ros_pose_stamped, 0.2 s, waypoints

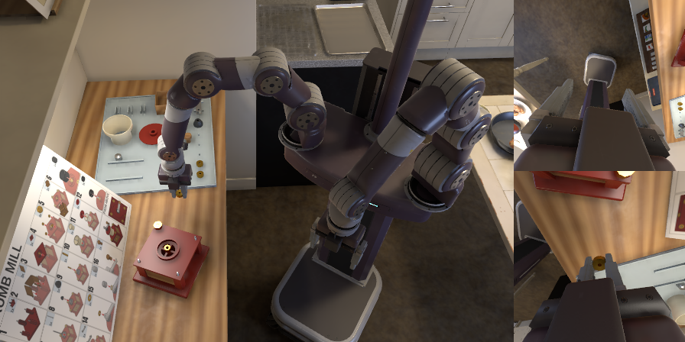R 293 -487 111, -1 -1 -100, 51 -86 0, 23. L 346 56 336, 0 0 -100, 0 -100 0, 94. Base. Camera 883 174 1292, -53 -33 -78, -53 85 0
right_pose: {position: {x: 0.2935, y: -0.4866, z: 0.1112}, orientation: {x: 0.965, y: 0.262, z: -0.004, w: 0.003}}
right_gripper: {position: 0.0234}
left_pose: {position: {x: 0.3460, y: 0.0559, z: 0.3361}, orientation: {x: -1.000, y: 0.000, z: 0.000, w: 0.000}}
left_gripper: {position: 0.0940}
base: {forward: 0.0000, left: 0.0000, turn_left: 0.000}

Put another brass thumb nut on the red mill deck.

right_pose: {position: {x: 0.3176, y: -0.4613, z: 0.1193}, orientation: {x: 0.897, y: 0.443, z: 0.002, w: 0.003}}
right_gripper: {position: 0.0186}
left_pose: {position: {x: 0.3459, y: 0.0559, z: 0.3362}, orientation: {x: -1.000, y: 0.000, z: 0.001, w: 0.000}}
base: {forward: 0.0001, left: 0.0001, turn_left: 0.000}
